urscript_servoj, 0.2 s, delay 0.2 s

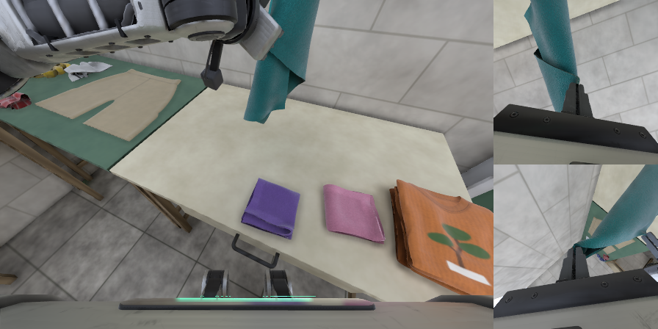R joints 120 36 -68 73 94 -73 -57, 564 -134 1361, 72 50 -48, -57 5 -82, 3. L joints 98 24 -79 118 34 -80 44, 505 -23 1155, 90 -31 -31, 44 74 52, 3. Torso joints 372. Base. Head 0 52. Camera 115 0 1238, 62 0 -79, 0 -100 0
servoj([2.0974, 0.6229, -1.1890, 1.2739, 1.6366, -1.2777, -1.0009]) # right
rq_move(249) # right
servoj([1.7132, 0.4206, -1.3724, 2.0567, 0.5935, -1.3980, 0.7627]) # left
rq_move(249) # left
set_torso([0.372])
set_base([0.000, 0.000, 0.0000])
set_head([0.0012, 0.9072])

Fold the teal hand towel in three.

servoj([2.0860, 0.6538, -1.1811, 1.2928, 1.6704, -1.2771, -0.7310]) # right
rq_move(250) # right
servoj([1.7601, 0.4835, -1.3590, 2.0854, 0.6770, -1.4097, 0.6525]) # left
rq_move(255) # left
set_base([0.000, 0.000, -0.0004])
